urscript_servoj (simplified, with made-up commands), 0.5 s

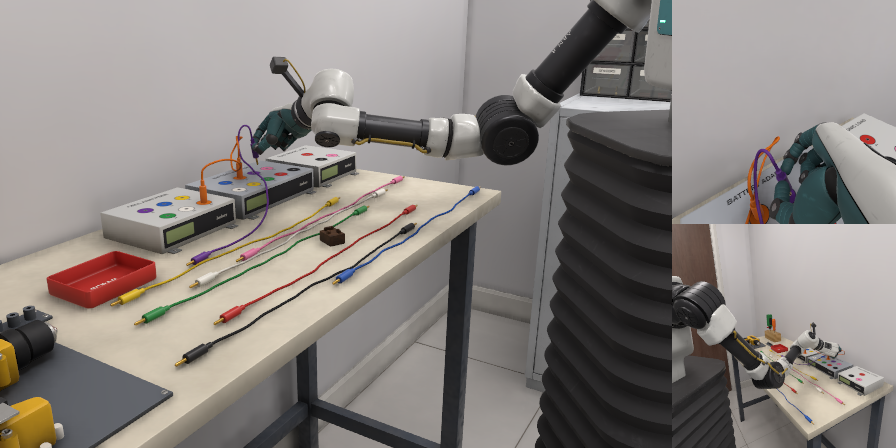R joints 27 18 72 -27 -58 107, 615 -485 93, 68 -6 -73, 1 -100 9, 1, tips 18 34 106, 20 56 108, 7 45 62, -10 43 56, -22 42 51. Torso joints 362. Base. Camera 599 807 390, -11 -94 -33, -99 12 -1
servoj([0.4644, 0.3211, 1.2612, -0.4795, -1.0085, 1.8749])
rq_move(252)
set_thumb([0.018, 0.034, 0.106])
set_index([0.020, 0.056, 0.108])
set_middle([0.007, 0.045, 0.062])
set_ring([-0.010, 0.043, 0.056])
set_little([-0.022, 0.042, 0.051])
set_torso([0.362])
set_base([0.000, 0.000, 0.0000])

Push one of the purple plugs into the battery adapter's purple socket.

servoj([0.4547, 0.3081, 1.2179, -0.5528, -0.9247, 2.1117])
rq_move(255)
set_thumb([0.019, 0.043, 0.102])
set_index([0.021, 0.048, 0.103])
set_middle([0.007, 0.045, 0.063])
set_little([-0.021, 0.042, 0.051])
set_base([0.000, 0.000, 0.0002])
